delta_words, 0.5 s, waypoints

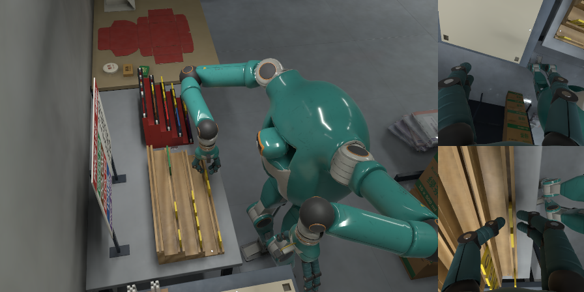R -4 1215 928, -1 100 2, 98 0 18, 19, tips 0 -19 146, 12 17 146, -12 18 147. L 229 928 419, 0 100 0, -43 0 91, 126, tips 0 75 145, 12 -74 147, -12 -74 147. Base. Camera 2083, 3 76 65, 100 -4 0

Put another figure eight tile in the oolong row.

R left 1 down 23 near 2 close 13t500507500i500493500m500492500 L right 0 B500500500
